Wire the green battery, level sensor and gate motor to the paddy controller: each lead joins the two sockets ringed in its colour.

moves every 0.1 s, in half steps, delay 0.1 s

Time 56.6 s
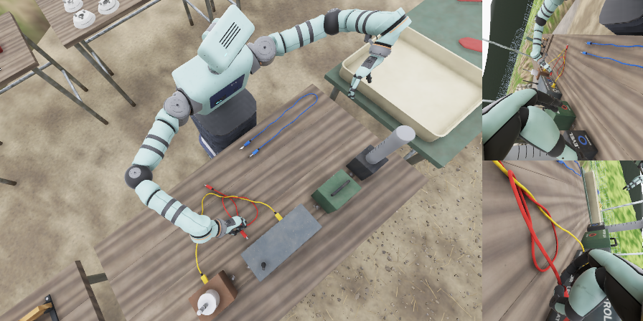C568 R478724264529588462579500561000t515530591i516545592m506537556e391672309 L595672386521594473579500561080t513510603i518411604m503410605e581666468

hold
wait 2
R499494494498500499500
R499494484495502497500
R501494478495504497500
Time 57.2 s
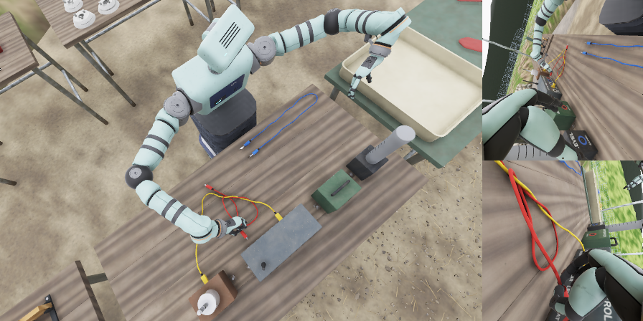C568 R478725264529587461579500561000t515530591i516545592m506537556e392673309 L595672386521594473579500561080t513510603i518411604m503410605e581666468

R501494478495502497500
R501496484495502497500
R504496488
R504496491
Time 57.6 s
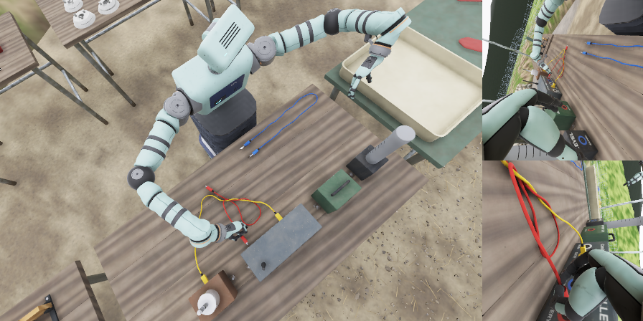C568 R479724259531585458581500559000t515530591i516545592m506537556e393674309 L595672386521594473579500561080t513510603i518411604m503410605e581666468

R503496495e510520497
R502496497
R502498497
R502496497
